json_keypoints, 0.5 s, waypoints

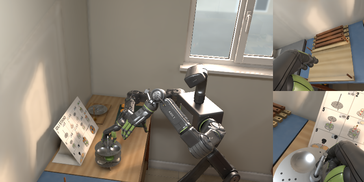R 570 -95 137, 20 35 -92, 88 -47 2, 20, tips 15 22 125, 15 72 126, 6 44 71, -10 41 65, -22 40 58. L 502 203 422, 0 0 -100, -100 0 0, 96, tips 15 12 123, 21 -106 124, 4 -106 125, -13 -107 122, -28 -104 102. Base. Camera 869 1217 1194, -30 -84 -45, -94 33 3
{"right": {"points": [545.8, -136.2, 246.7, 551.7, -85.4, 136.3, 587.4, -104.1, 137.0], "thumb": [14.8, 22.4, 124.5], "index": [15.2, 71.5, 125.8], "middle": [6.4, 43.9, 70.6], "ring": [-10.3, 40.6, 65.1], "little": [-22.0, 39.8, 58.3]}, "left": {"points": [502.3, 203.4, 542.3, 443.9, 203.2, 422.5, 559.9, 203.4, 422.1], "thumb": [15.1, 12.0, 123.1], "index": [21.1, -105.7, 124.2], "middle": [4.0, -106.2, 125.3], "ring": [-12.5, -106.9, 121.5], "little": [-28.1, -104.4, 102.2]}, "base": [0.0, 0.0, 0.000]}

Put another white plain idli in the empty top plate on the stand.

{"right": {"points": [476.8, -258.2, 257.7, 460.3, -202.7, 147.8, 522.1, -220.4, 148.3], "thumb": [14.8, 5.4, 124.5], "index": [15.2, 88.5, 125.8], "middle": [6.4, 43.7, 73.8], "ring": [-10.3, 40.7, 65.8], "little": [-20.9, 39.3, 59.6]}, "left": {"points": [501.7, 202.3, 542.7, 443.4, 202.1, 422.9, 559.4, 202.3, 422.6]}}
